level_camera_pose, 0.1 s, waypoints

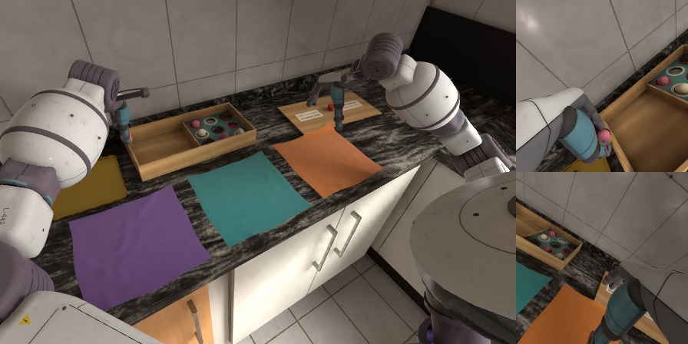R 247 492 792, 0 100 0, -47 0 88, 119, tips 21 -14 152, 30 130 154, 6 130 155. L -360 550 705, 0 100 0, 40 0 -92, 13, tips 21 -34 153, 23 -81 155, 8 -54 89. Base. Camera 662, 5 70 72, 100 -7 0
R562623448500600500453500588119t500500500i500500500m500500500 L410638426500600500540500408013t500500500i500500500m500500500 B500500500

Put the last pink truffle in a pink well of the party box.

L416637430500600500539500408000t501496499i500504499m500500501
